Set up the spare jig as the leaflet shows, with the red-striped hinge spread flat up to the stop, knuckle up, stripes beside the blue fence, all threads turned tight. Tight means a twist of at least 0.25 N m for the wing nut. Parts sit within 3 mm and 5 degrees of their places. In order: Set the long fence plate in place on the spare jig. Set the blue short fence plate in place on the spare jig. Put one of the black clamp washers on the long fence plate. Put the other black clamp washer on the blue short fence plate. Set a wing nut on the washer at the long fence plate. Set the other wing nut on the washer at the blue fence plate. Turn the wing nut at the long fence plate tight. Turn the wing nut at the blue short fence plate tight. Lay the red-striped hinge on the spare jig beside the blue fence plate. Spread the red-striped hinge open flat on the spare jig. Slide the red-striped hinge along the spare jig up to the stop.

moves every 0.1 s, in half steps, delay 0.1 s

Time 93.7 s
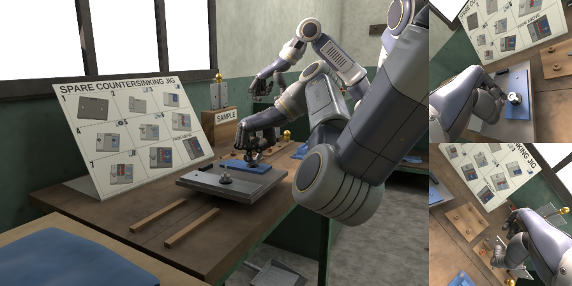C515 R541528484500600500404500527022t516521607i517573608m506544574r490540566l478539560e621532476 L518554424480598504596521482000t521456580i518457623m506457574r490460567l478461560e540540346

L503500542i499495502
L525500536i499496501
L540498523i499497501
L544498502
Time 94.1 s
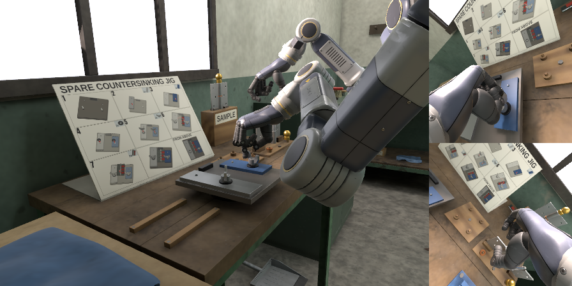C515 R541529484500600500404500527022t516521607i517573608m506544574r490540566l478539560e621532476 L520554432480598504596521482000t521456580i517449625m506457574r490460567l478461560e537536353

L542498483
L531500466i500505499
L516500455i500503499
L494500453i500503499
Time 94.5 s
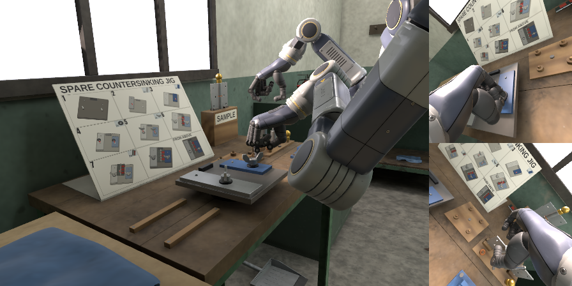C515 R541529485500600499404500527022t516521607i517573608m506544574r490540566l478539560e621532476 L527554429480598505596521482000t521456580i517448626m506457574r490460567l478461560e540538353

L475500458e497510462
L462500473i500503499
L454500492i500503499
L457500512i500501500
